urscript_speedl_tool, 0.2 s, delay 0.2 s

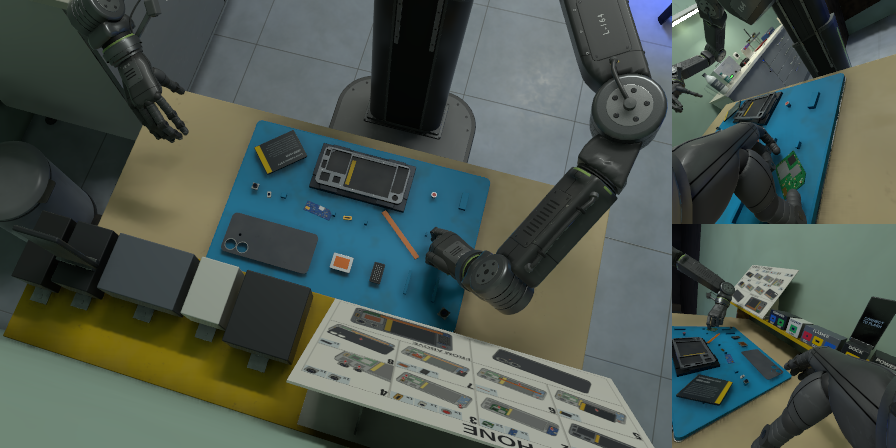R -297 926 528, 48 87 -14, 17 -25 -95, 81, tips 13 -10 103, 18 89 104, 3 90 105, -11 90 102, -24 88 86. L 166 1049 292, 0 100 0, 58 0 -81, 31, tips 13 -9 91, 13 -69 92, 5 -36 62, -8 -34 55, -18 -33 50. Base. Camera 1068, -3 95 33, 100 3 0

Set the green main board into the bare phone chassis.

speedl(in_tool([0.000, 0.000, 0.000, 0.00, 0.00, 0.00]), a=5) # right
rq_move(0) # right
set_thumb([0.000, 0.000, 0.000]) # right
set_index([0.000, 0.000, 0.000]) # right
set_middle([0.000, 0.000, 0.000]) # right
set_ring([0.000, 0.000, 0.000]) # right
set_little([0.000, 0.000, 0.000]) # right
speedl(in_tool([0.000, -0.001, 0.014, 0.00, 0.00, 0.00]), a=5) # left
rq_move(157) # left
set_thumb([0.000, 0.000, 0.000]) # left
set_index([0.000, 0.000, 0.000]) # left
set_middle([0.000, 0.000, 0.000]) # left
set_ring([0.000, 0.000, 0.000]) # left
set_little([0.000, 0.000, 0.000]) # left
set_base([0.000, 0.000, 0.00])
